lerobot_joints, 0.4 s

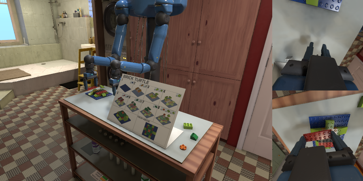R joints -8 15 90 0 -104 96, 525 -154 84, 1 0 -100, -100 -4 -1, 89. L joints -20 8 96 0 -104 -75, 460 80 66, 0 0 -100, -100 8 0, 30. Torso joints 760. Base. Camera 1271 968 554, -71 -60 -36, -65 76 0
{"right_j1.pos": -7.9, "right_j2.pos": 15.1, "right_j3.pos": 89.5, "right_j4.pos": 0.0, "right_j5.pos": -103.9, "right_j6.pos": 95.7, "right_grip.pos": 94, "left_j1.pos": -19.7, "left_j2.pos": 7.9, "left_j3.pos": 95.9, "left_j4.pos": -0.1, "left_j5.pos": -103.8, "left_j6.pos": -75.0, "left_grip.pos": 32, "t1.pos": 759.6, "forward.pos": 0.0, "left.pos": 0.0, "turn_left.pos": 0.0}

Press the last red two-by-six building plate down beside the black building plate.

{"right_j1.pos": -9.9, "right_j2.pos": 8.2, "right_j3.pos": 96.9, "right_j4.pos": 0.1, "right_j5.pos": -104.7, "right_j6.pos": 104.5, "right_grip.pos": 82, "left_j1.pos": -19.7, "left_j2.pos": 7.9, "left_j3.pos": 95.9, "left_j4.pos": -0.1, "left_j5.pos": -103.8, "left_j6.pos": -75.0, "left_grip.pos": 32, "t1.pos": 759.6, "forward.pos": 0.1, "left.pos": 0.1, "turn_left.pos": 0.0}
